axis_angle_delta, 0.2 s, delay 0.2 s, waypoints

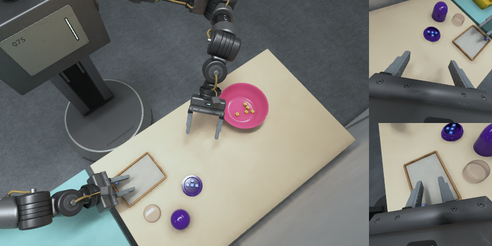R 569 -68 60, 15 72 -68, 98 -19 1, 34. L 594 227 108, 51 -59 -63, -76 -65 0, 86. Base. Camera 764 10 957, -26 21 -94, 62 79 1

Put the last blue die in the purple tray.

right position: -2.7 -4.1 0.2; rotation: -0.03 0.07 1.00 8.0
left position: 0.0 0.0 0.0
base: 0.0 0.0 0.0
